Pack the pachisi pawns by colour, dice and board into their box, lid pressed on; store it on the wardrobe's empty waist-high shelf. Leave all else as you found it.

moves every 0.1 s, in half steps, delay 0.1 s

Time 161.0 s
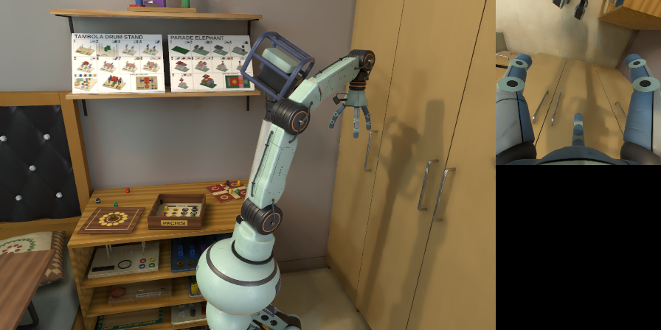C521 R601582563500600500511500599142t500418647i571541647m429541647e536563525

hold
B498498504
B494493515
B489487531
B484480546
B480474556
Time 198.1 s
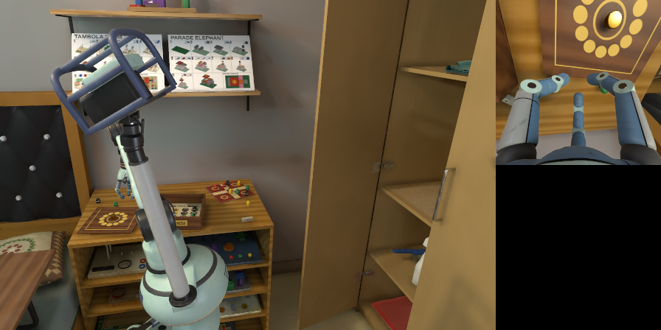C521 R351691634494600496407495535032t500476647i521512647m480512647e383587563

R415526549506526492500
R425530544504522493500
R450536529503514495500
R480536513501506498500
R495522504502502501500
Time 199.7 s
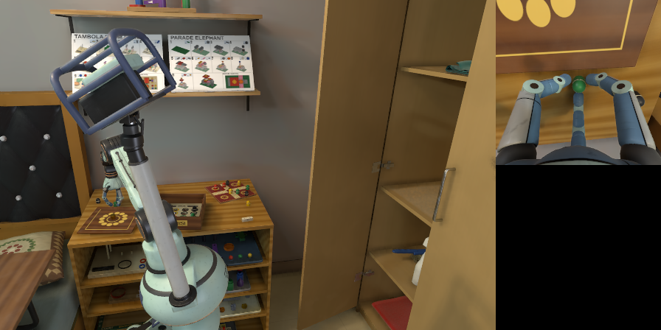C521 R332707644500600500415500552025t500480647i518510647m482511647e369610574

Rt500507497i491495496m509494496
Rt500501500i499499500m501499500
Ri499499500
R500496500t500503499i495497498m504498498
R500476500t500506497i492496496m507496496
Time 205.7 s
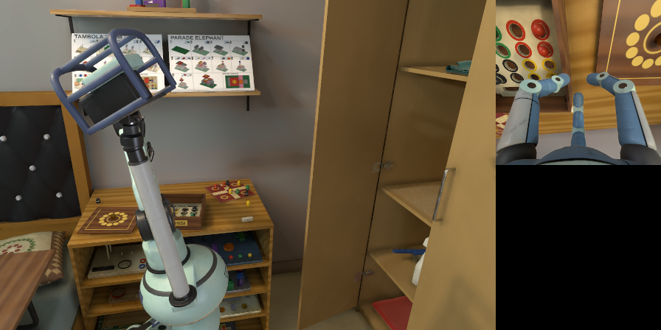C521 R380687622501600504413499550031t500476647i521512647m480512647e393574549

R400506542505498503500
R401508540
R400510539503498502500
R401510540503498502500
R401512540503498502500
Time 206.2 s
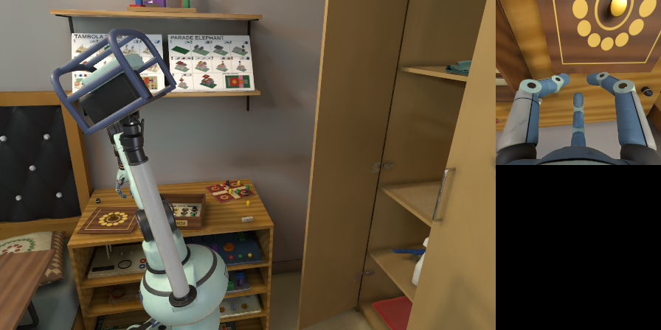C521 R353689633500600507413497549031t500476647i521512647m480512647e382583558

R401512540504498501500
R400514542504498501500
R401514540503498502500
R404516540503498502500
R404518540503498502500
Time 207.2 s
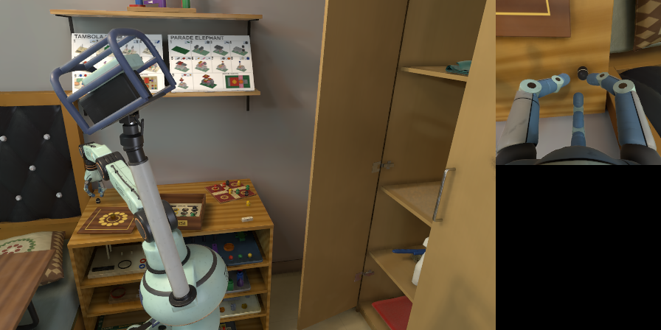C521 R307698653500599511411495546031t500476647i521512647m480512647e361629577

R496510502
hold
hold
R499510502
R498522503
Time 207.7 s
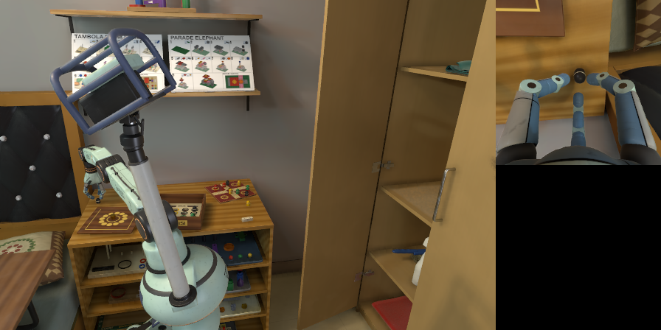C521 R306701653499599512412494546031t500476647i521512647m480512647e360633578

R496528502
R499526502t500505500i496498500m505497500
R500518500
R500512500t500505500i495498500
Rt500502499i497498499m503498499
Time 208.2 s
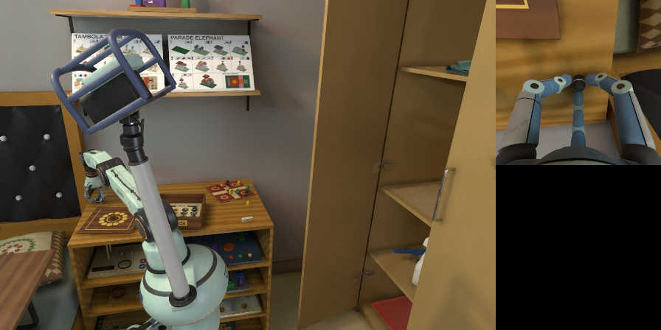C521 R305707654499599512412494546024t500480647i518510647m483510647e360636578

Rt500507497i491495495m509495495
Rt500502499i497498498m503498498
Rt500506498i493496497m507496497
R500496500t500510496i488493494m512493494
R500472500t500513494i484491492m516491492
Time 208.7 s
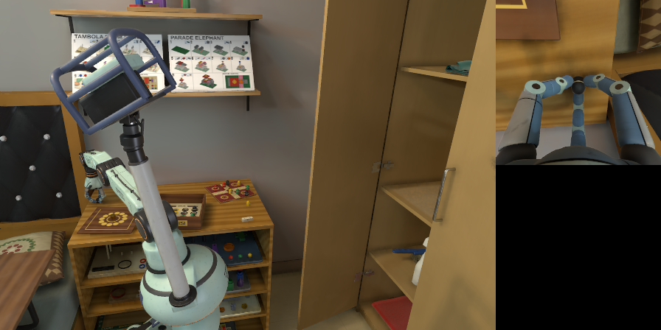C521 R305707654499599512412494546018t500483646i515509645m486508646e360636578

R506448499t500511495i485491492m515492492
R528436494500502500500i487492493m513493493
R553438485500504500500t500509496i488493494m512494494
R579452478500508500500i489494494m511494494
R599468474499510497500t500508497i490494495m510495495
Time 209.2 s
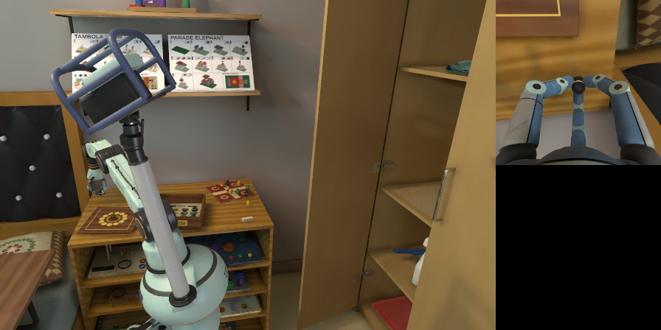C521 R316693651499599513413493549017t500483646i515508646m486508646e365614573

R608478471499510497500
R611482470498510499500
R607484472498510499500t500507497i491495496m509496496
R607486472498508499500i492495496m508496496
R608488471498508499500t500506497
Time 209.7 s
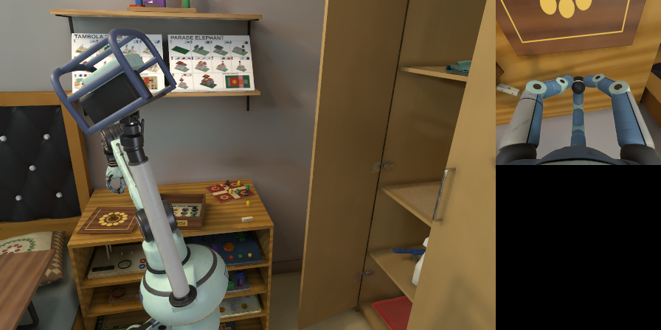C521 R342688644500599513417493556017t500483646i515508646m486508646e375594565

R608488471499510497500i493496496m507496497
R608490471499510497500i493496497m506497497
R607492472498510499500
R605494471498510499500i492495496m507496496
R608494471499510497500
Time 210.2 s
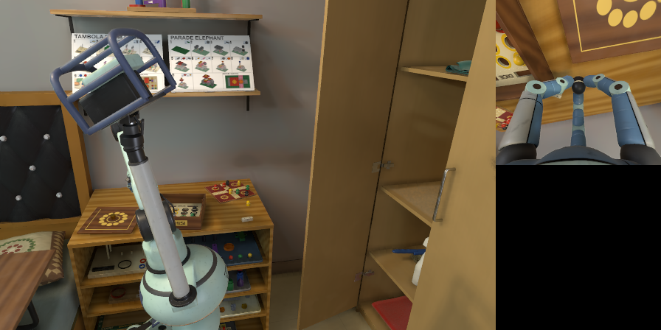C521 R371685636501599512422493563018t500483646i515509646m486508646e387580557

R610496472499510497500
R607498472498510499500t500507497i491495496m508496496
R607500472498510499500
R610502472501510498500i491494495m509496496
R607504472501510498500
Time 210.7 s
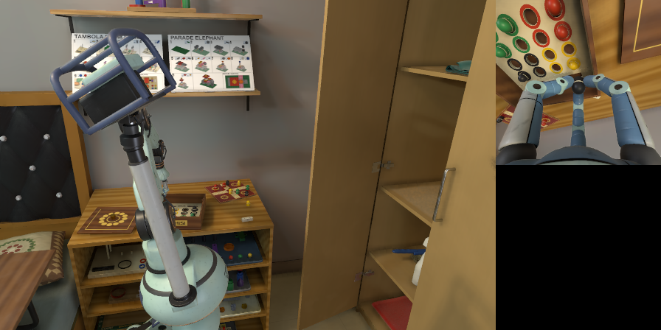C521 R400685628502599512428493569017t500483646i515509646m486508646e398573551

R605506471498510499500
R590518476498508499500
R566532484499506497500
R537546491499504497500
R517554497
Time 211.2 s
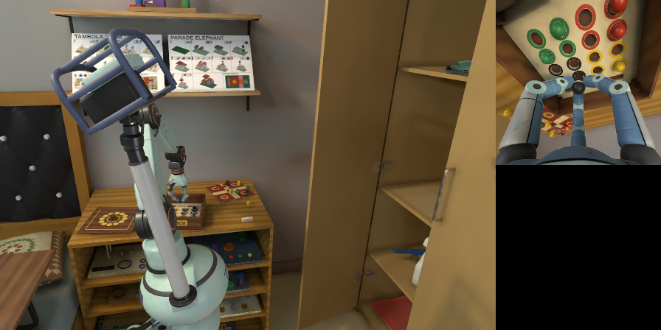C521 R423690622503599512433494574017t500483646i515508646m486508646e407571550

R506554499
R500544500
R498526499
hold
hold
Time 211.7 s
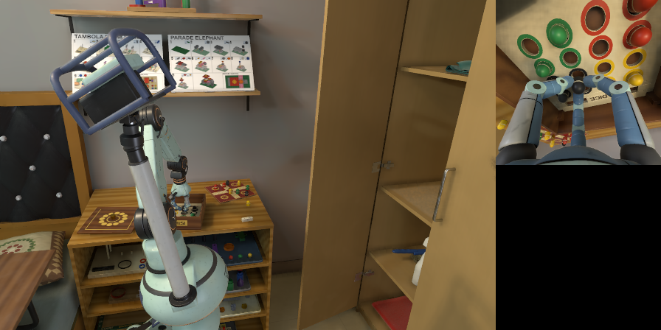C521 R424701622504599511434494575017t500483646i515508646m486508646e408575558

hold
R503510499
R503520499
R500522500
R500516500t500506498i493496497m506497498
R500510500t500502499i498499499m502499499
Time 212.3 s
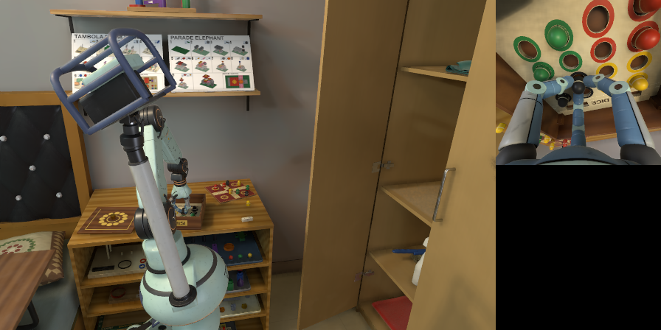C521 R424704622504599512434494575017t500483646i515508646m486508646e408576560

R500504500t500499500i501501500m499500500
Rt500496500i503501500m497501500
Rt500495500i504502500m496502500
hold
Rt500496501
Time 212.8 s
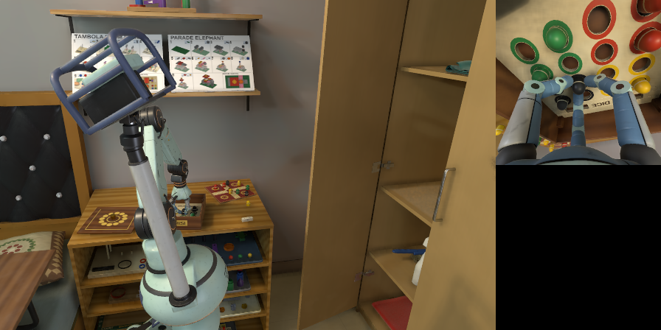C521 R424705622504599512434494575022t500481645i516510645m483509646e408576561

R500498500t500496501i503501501
R500476500i503501501
R499450502
R496430507m499501500
R490424515500498500500t500497500i503502500m496502500
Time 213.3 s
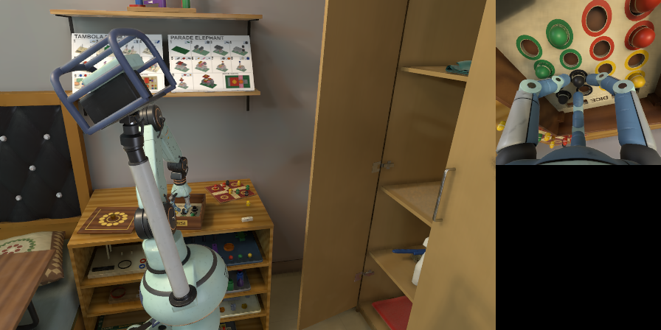C521 R424700622504599512434494575029t500477646i520511646m481510646e408574557

R480442530497486501500
R469466544494474501500m497502500
R459482562493468500500
R454492566494466498500
R452496569496464499500
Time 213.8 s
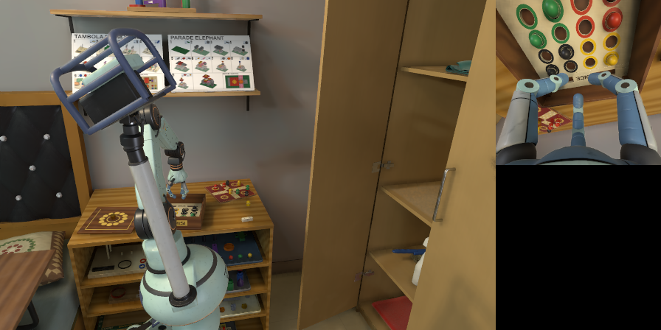C521 R418687631502600509423496563036t500474646i523513646m478513646e406574556

R451498571494464501500
R452502569494466501500
R451504571496466499500
R450506572496466499500
R451510571494466501500
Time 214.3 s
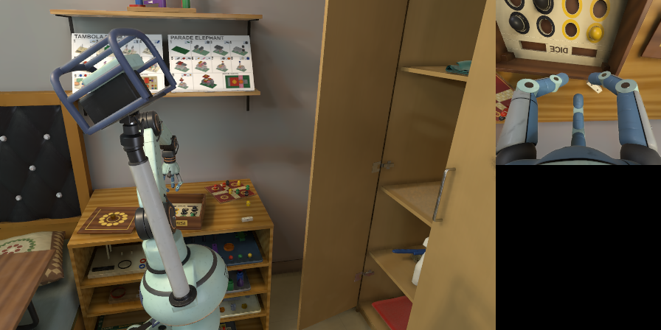C521 R405686650501600504406500535036t500474646i523513646m477513646e403584570

R460516557496470502500
R469524544497474501500
R481538528500484500500
R489550517
R496550507
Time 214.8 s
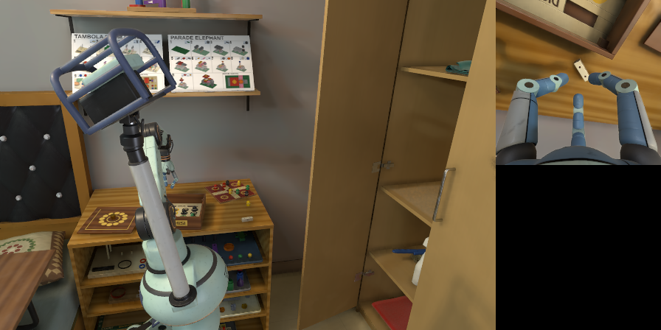C521 R395692663501600500401501511036t500474646i523513646m477513646e400599583

R499544502
R501526498
hold
hold
hold
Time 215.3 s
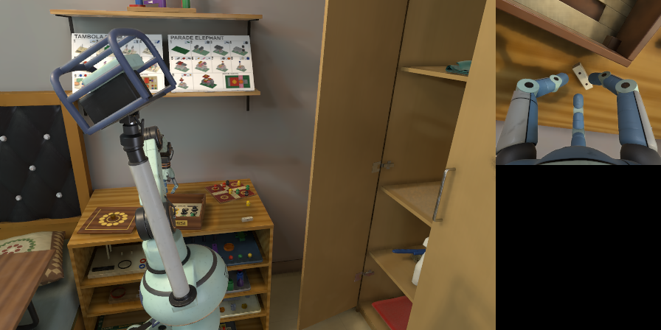C521 R395701664500600500401500510036t500474646i523513646m477513646e399603585

R501514498500502500500
R501526496
R501530496
R501528498
R500518500
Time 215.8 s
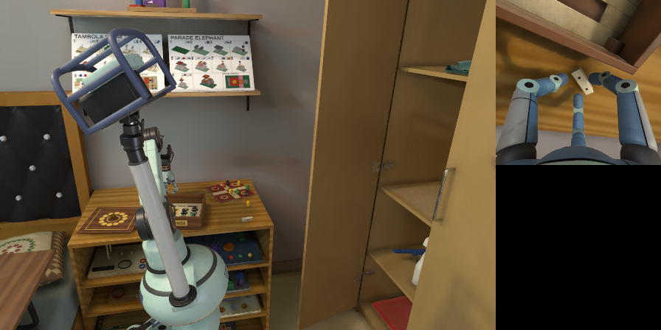C521 R395705664500600500401500511036t500474646i523513646m477513646e399604586

hold
hold
Rt500504500i497498500m504498500
hold
Ri497498500
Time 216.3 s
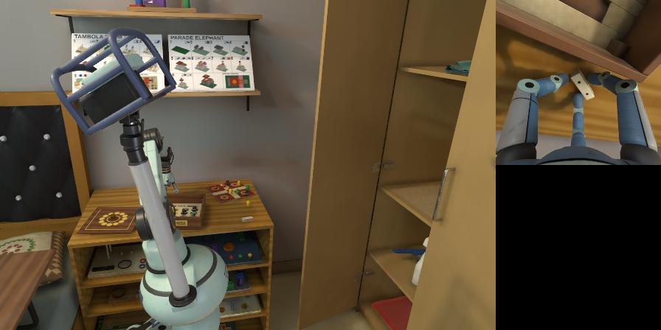C521 R395707664500600500401500511033t500476646i522512646m479512646e399605587

Rt500504500i496498500m504498500
Rm504498500
Rt500504500i496498500
Rt500499500i499500500m500499500
Rt500502499i496498498m504498498
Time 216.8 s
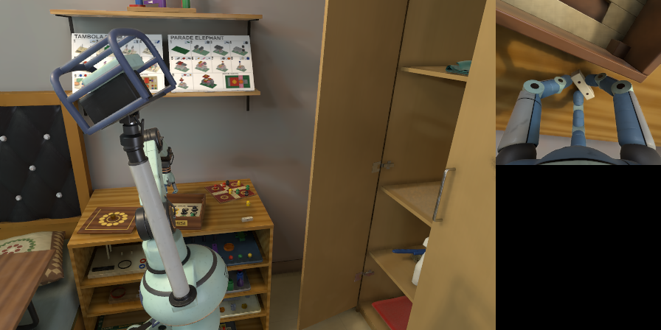C521 R395707664500600500401500511023t500481646i518510647m484510646e399605587

Ri495497498m504498498
Rt500504499i495497498m505498498
hold
hold
Ri495497498
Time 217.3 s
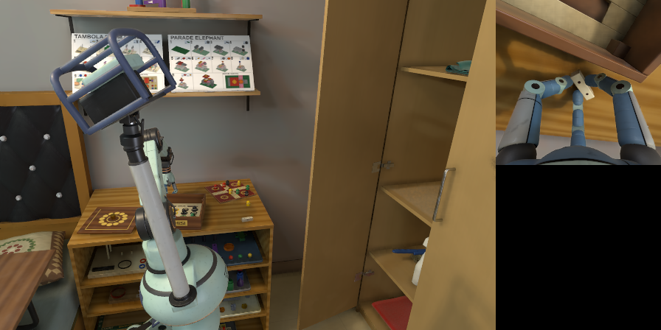C521 R395707664500600500401500511020t500482646i517510646m485508645e399605587

R500496500
R500476500
R500450500
R500430500
R501422498
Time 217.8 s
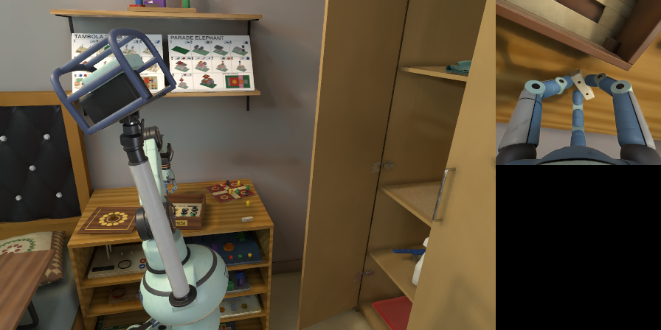C521 R395698664500600500401500511020t500482646i517510646m485507645e399601584

R505430489500496500500
R509440479503490499500
R512464474507480497500
R514484471509472497500
R516494465509468497500m504500499
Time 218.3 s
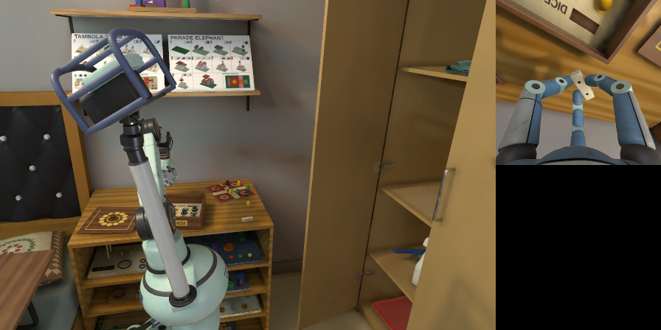C521 R397685659501600504400501500020t500482646i517510646m485507645e400592577

R518496462509468497500
R519498460511468495500i494497498
R518500459511468495500
R518500459509468497500i495497498m503499499
R518502462509468497500
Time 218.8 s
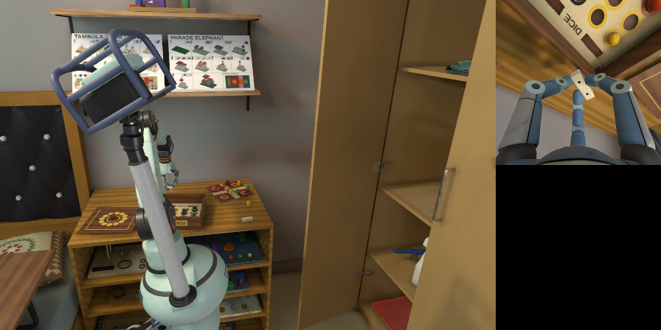C521 R402685649502599514405506471020t500482646i517510646m486507645e401581566

R515506467509470497500
R513512473508472496500m503500499
R512524479505482496500
R509536482503492499500
R505548489
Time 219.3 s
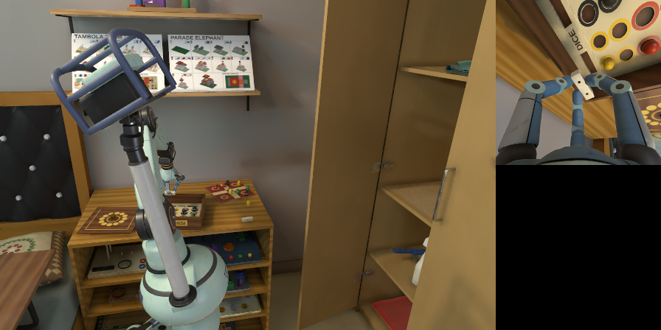C521 R406690641500598522414511450019t500482646i517510646m486507645e402576559

R502552494500498500500
R501550498
R500542500
R500526500
Rm503501499
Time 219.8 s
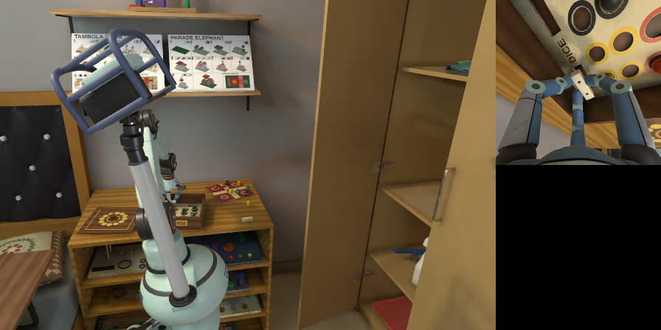C521 R406701640499598522415511449019t500482646i517510646m486507645e401580564

hold
hold
R498506499501500498500
R498510499m503500499
R498510499499500497500
R499510502
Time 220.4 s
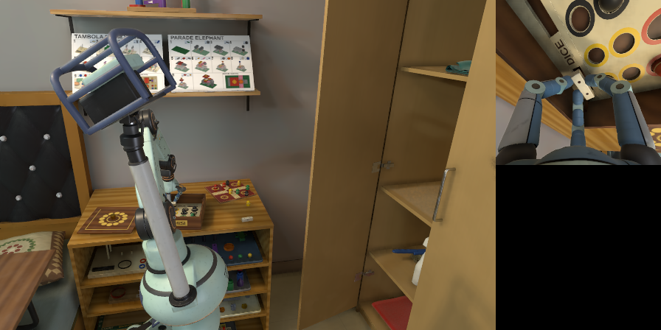C521 R406703640500597522415512449019t500482646i517510646m486507645e400581565

R499508502
R500508500i496498498m502500499
Rt500501500i499499500m501500500
Rt500499500i501501500m499501500
R500498500t500497500i503502500m497502500
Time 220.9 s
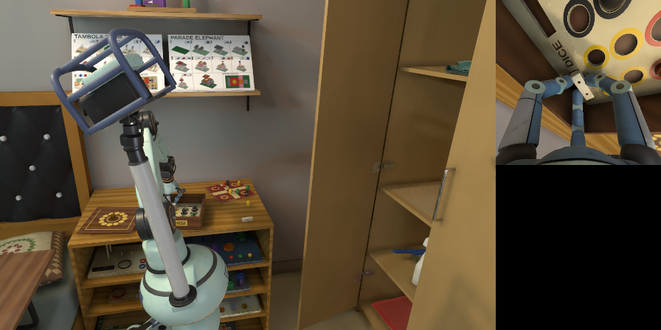C521 R405705640501597522415513449019t500482646i517510646m486507645e400582566

R500496500t500496500i504502500
R500492500
R500490500i501501500m497502500
Rt500498501m497503501
hold
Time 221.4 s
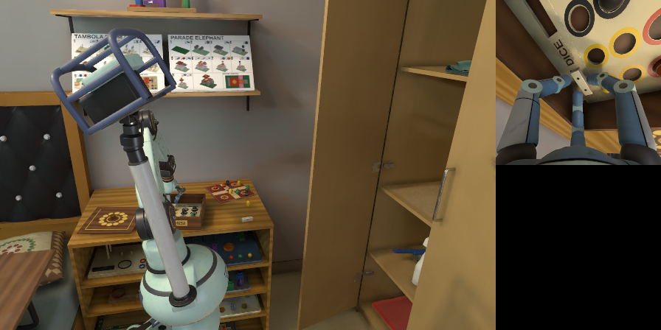C521 R405703640501598522415513449027t500478646i521512646m482509645e400581565

Rm498502501
Rt500499500
R500496500
R501478496m499501500
R500458493
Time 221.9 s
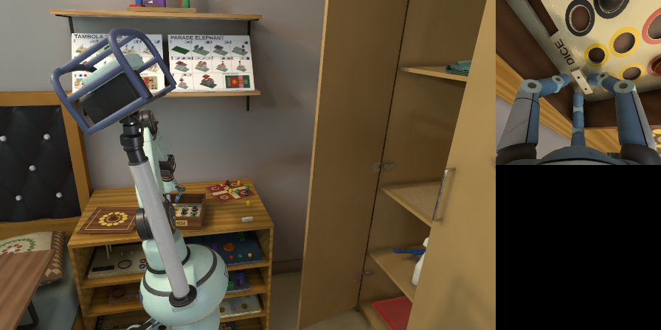C521 R405702640501598522415513449031t500476647i521512646m480511646e400581565

R499436494
R499426497
R500434500
R500456500
R501476503
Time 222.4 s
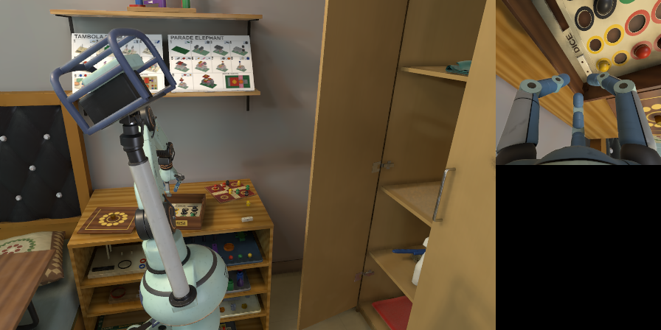C521 R405686639501597522415513449032t500476647i521512646m479512646e401575556

hold
R500500500
hold
hold
B493500500
B481500500
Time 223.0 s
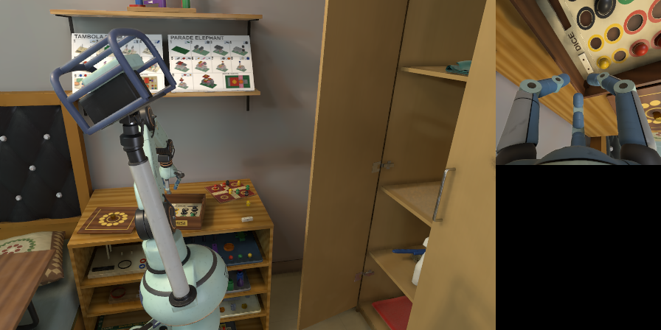C521 R406684639501597522415513449032t500476647i521512646m479512646e401574554

B468500500
B456499500
B447499499
B441499499
B436500499
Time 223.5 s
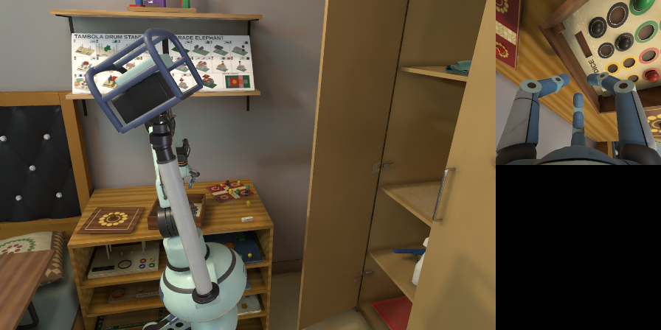C521 R427684644502597522415513449032t500476647i521512646m479512646e419574558

B437500500
B442499500
B448499500
B457500500
B467500500
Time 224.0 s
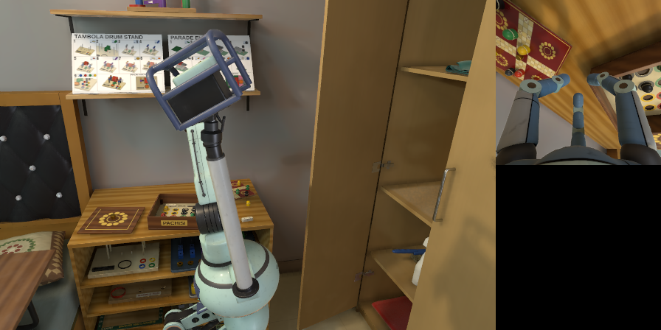C521 R460684650501598522415512449032t500476647i521512646m479512646e456574565

B480500499
R496500499500500500500
hold
hold
hold
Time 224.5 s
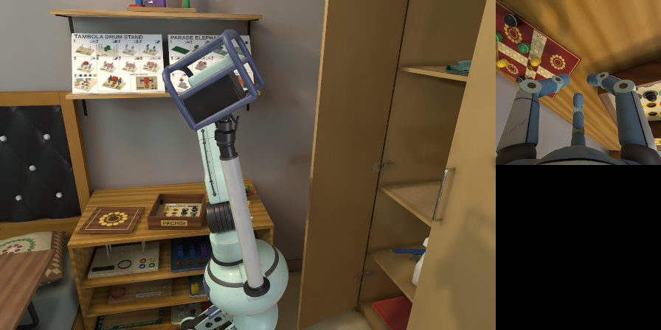C521 R465684651501598522415512449032t500476647i521512646m479512646e461574566

hold
hold
hold
R506486509498504499500
R515476522496508499500
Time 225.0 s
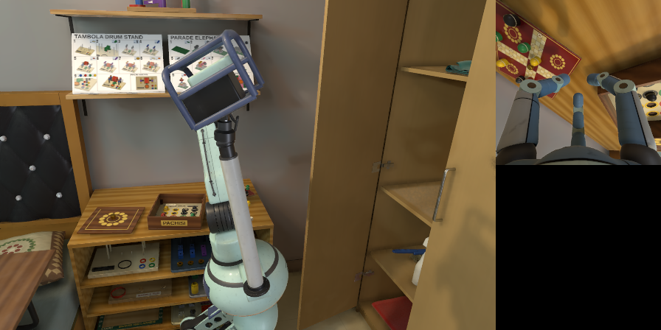C521 R465684651501598522414512450032t500476647i521512646m479512646e461574566

R531488544488516500500
R547508567484522499500
R555524577482526498500
R556530578481528497500
R556536575482528498500
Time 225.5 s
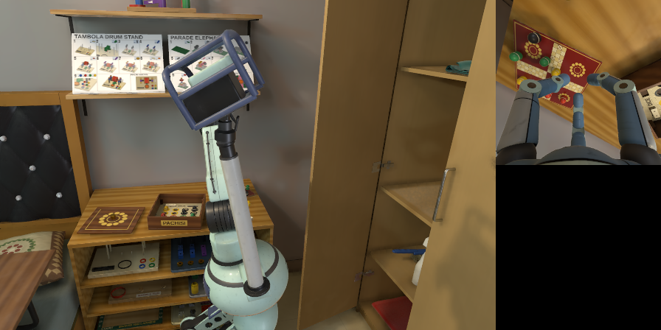C521 R476684666505600508407508465032t500476647i521512646m479512646e465582580

R554542574482528498500
R550544569482526498500
R543546562485524497500
R527544539494516498500
R511538517
